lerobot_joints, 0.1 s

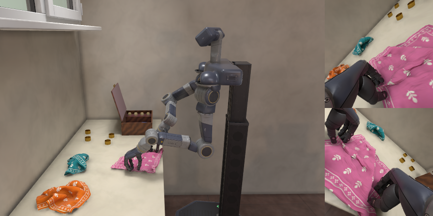R joints 10 54 -106 95 14 -81 95, 400 51 815, 1 1 -100, 100 9 1, 17, tips 15 17 124, 21 51 126, 4 48 125, -12 48 122, -27 49 109. L joints 35 5 -19 98 17 -68 -25, 474 264 815, 2 0 -100, -99 14 -2, 22, tips 15 -14 124, 22 -50 126, 4 -51 125, -12 -51 122, -28 -52 109. Torso joints 614. Base. Camera 164 1476 1542, 11 -95 -29, -99 -12 0
{"right_j1.pos": 9.9, "right_j2.pos": 54.0, "right_j3.pos": -106.2, "right_j4.pos": 94.6, "right_j5.pos": 14.0, "right_j6.pos": -80.7, "right_j7.pos": 95.2, "right_grip.pos": 18, "right_thumb_x.pos": 14.9, "right_thumb_y.pos": 16.9, "right_thumb_z.pos": 124.3, "right_index_x.pos": 20.6, "right_index_y.pos": 51.0, "right_index_z.pos": 125.7, "right_middle_x.pos": 3.9, "right_middle_y.pos": 47.8, "right_middle_z.pos": 125.2, "right_ring_x.pos": -12.2, "right_ring_y.pos": 48.0, "right_ring_z.pos": 121.9, "right_little_x.pos": -27.2, "right_little_y.pos": 49.2, "right_little_z.pos": 109.2, "left_j1.pos": 34.8, "left_j2.pos": 4.7, "left_j3.pos": -19.0, "left_j4.pos": 98.5, "left_j5.pos": 17.1, "left_j6.pos": -68.0, "left_j7.pos": -24.8, "left_grip.pos": 23, "left_thumb_x.pos": 15.0, "left_thumb_y.pos": -13.7, "left_thumb_z.pos": 124.4, "left_index_x.pos": 21.5, "left_index_y.pos": -50.1, "left_index_z.pos": 125.6, "left_middle_x.pos": 4.3, "left_middle_y.pos": -51.4, "left_middle_z.pos": 125.4, "left_ring_x.pos": -12.2, "left_ring_y.pos": -51.0, "left_ring_z.pos": 121.8, "left_little_x.pos": -27.8, "left_little_y.pos": -51.9, "left_little_z.pos": 109.3, "t1.pos": 613.8, "forward.pos": 0.0, "left.pos": 0.0, "turn_left.pos": 0.0}

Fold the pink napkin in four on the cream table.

{"right_j1.pos": 9.8, "right_j2.pos": 53.9, "right_j3.pos": -106.4, "right_j4.pos": 94.3, "right_j5.pos": 13.7, "right_j6.pos": -80.5, "right_j7.pos": 95.3, "right_grip.pos": 7, "right_thumb_x.pos": 15.4, "right_thumb_y.pos": 31.9, "right_thumb_z.pos": 122.3, "right_index_x.pos": 20.6, "right_index_y.pos": 45.3, "right_index_z.pos": 123.6, "right_middle_x.pos": 3.9, "right_middle_y.pos": 45.9, "right_middle_z.pos": 124.2, "right_ring_x.pos": -12.0, "right_ring_y.pos": 47.4, "right_ring_z.pos": 121.7, "right_little_x.pos": -27.1, "right_little_y.pos": 49.5, "right_little_z.pos": 109.2, "left_j1.pos": 34.7, "left_j2.pos": 4.8, "left_j3.pos": -19.1, "left_j4.pos": 98.0, "left_j5.pos": 16.8, "left_j6.pos": -67.9, "left_j7.pos": -24.7, "left_grip.pos": 17, "left_thumb_x.pos": 14.9, "left_thumb_y.pos": -20.9, "left_thumb_z.pos": 123.9, "left_index_x.pos": 21.0, "left_index_y.pos": -45.7, "left_index_z.pos": 124.2, "left_middle_x.pos": 4.3, "left_middle_y.pos": -48.1, "left_middle_z.pos": 125.5, "left_ring_x.pos": -12.2, "left_ring_y.pos": -47.5, "left_ring_z.pos": 121.7, "left_little_x.pos": -27.5, "left_little_y.pos": -49.9, "left_little_z.pos": 109.2, "t1.pos": 613.4, "forward.pos": 0.1, "left.pos": -0.2, "turn_left.pos": 0.0}
